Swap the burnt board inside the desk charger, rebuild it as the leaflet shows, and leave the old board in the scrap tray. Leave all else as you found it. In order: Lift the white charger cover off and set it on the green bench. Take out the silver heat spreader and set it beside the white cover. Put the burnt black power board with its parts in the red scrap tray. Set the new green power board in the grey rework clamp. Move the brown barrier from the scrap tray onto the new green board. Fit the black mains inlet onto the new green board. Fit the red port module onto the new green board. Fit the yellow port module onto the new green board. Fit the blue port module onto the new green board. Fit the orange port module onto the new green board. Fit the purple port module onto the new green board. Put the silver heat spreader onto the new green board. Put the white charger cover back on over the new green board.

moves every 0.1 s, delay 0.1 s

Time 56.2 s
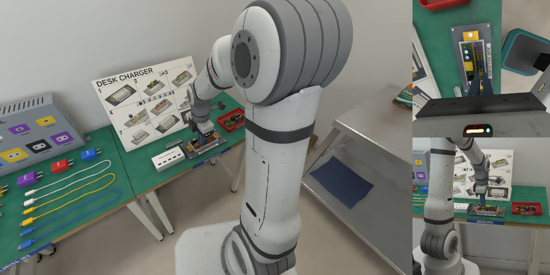C548 R492638366500600501554501416006e517520297

R499505500498500499500
R500505499
R500505499
R500505500
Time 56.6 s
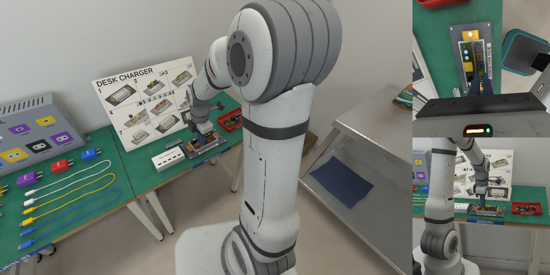C548 R491639366501600499554498416006e516521299

R500503500
hold
hold
R500502500500500500513
hold
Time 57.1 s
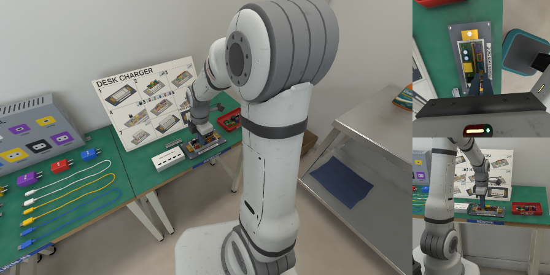C548 R491640366501600499554498416006e516521299

hold
hold
hold
hold
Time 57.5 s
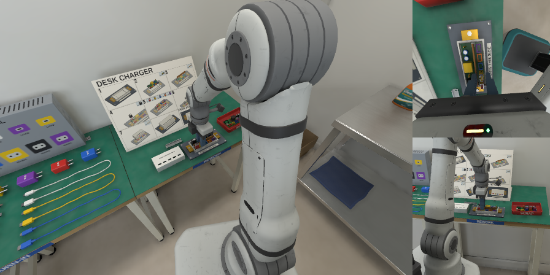C548 R491641366501600499554498416019e516521299

R501494501
R503485503
R512482511
R526487524500499500500
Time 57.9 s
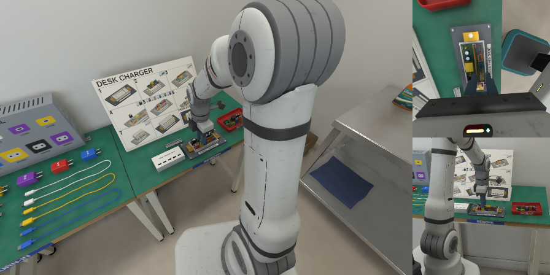C548 R492637367501600499554498416019e517521298

R536494535
R541498539501498500500
R542499539
R543500539501498500500
